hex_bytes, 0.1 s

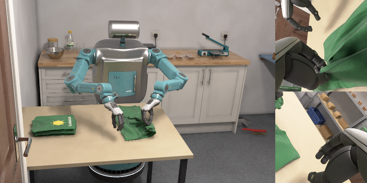R -71 783 1536, 5 99 -15, 60 -15 -79, 31, tips 15 24 124, 21 70 125, 4 69 126. L 100 793 1619, 12 95 -28, 78 8 62, 0, tips 15 -41 123, 21 -56 125, 4 -55 124. Base. Camera 856, 2 35 94, 100 -5 0

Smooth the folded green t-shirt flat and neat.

800800800800800800ADB8008008008008008008008008007DD8157BD7E6801807FFF800800800800800800800800800800800800
